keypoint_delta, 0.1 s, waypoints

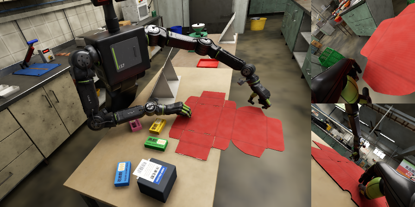R 94 658 819, 68 74 -2, 74 -68 -2, 1, tips 16 41 122, 21 57 126, 4 57 126, -12 57 122, -28 60 110. L 503 679 845, -3 100 3, -63 -4 78, 27, tips 17 -18 106, 16 -76 107, 7 -44 74, -10 -40 66, -22 -39 60. Base. Camera 1455, -8 56 82, 99 14 0

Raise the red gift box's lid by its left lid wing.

R500511500467529501524480500t500463504i500500499m500500500r500500500l500500500 L505515500497499504503499497t499500500i500499500m500500501r500500500l500500500 B500500500
